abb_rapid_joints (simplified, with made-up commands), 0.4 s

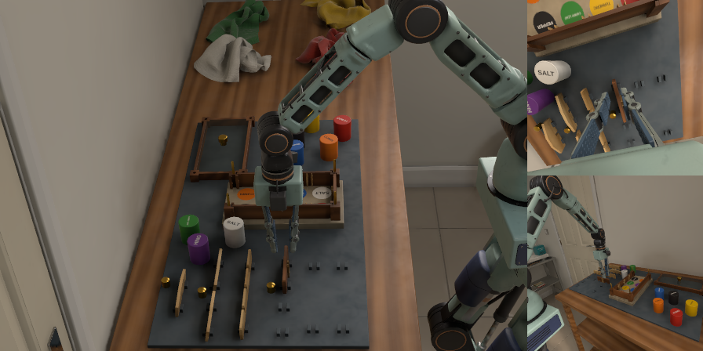R joints -1 36 1 100 -1 44 -82, 535 14 82, 0 0 -100, -100 10 0, 26. Torso joints 388. Base. Camera 548 1333 1261, 1 -80 -60, -100 4 -7
MoveAbsJ [-1.1,36.4,0.8,100.1,-1.0,43.8,-81.9], v10, fine, tool0;
g_MoveTo 26.1;
Set_torso [388.0];
Set_base [0.0,0.0,0.0];

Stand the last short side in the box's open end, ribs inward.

MoveAbsJ [-1.0,38.7,1.2,101.2,-0.9,40.1,-81.8], v80, fine, tool0;
Set_base [-0.1,0.0,0.0];
